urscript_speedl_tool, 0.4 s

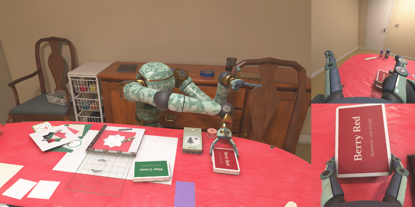R 259 534 690, -11 78 -61, -98 1 18, 83, tips 0 -50 95, 0 47 96. L 362 307 814, 22 -11 -97, -97 0 -22, 83, tips 0 59 90, 0 -56 94. Camera 547, 0 42 91, 100 1 0

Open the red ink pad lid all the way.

speedl(in_tool([0.000, 0.000, 0.000, 0.00, 0.00, 0.00]), a=5) # right
rq_move(0) # right
set_thumb([0.000, -0.042, -0.024]) # right
set_index([0.000, 0.052, -0.021]) # right
speedl(in_tool([0.000, 0.000, 0.000, 0.00, 0.00, 0.00]), a=5) # left
rq_move(0) # left
set_thumb([0.000, 0.000, 0.000]) # left
set_index([0.000, 0.000, 0.000]) # left
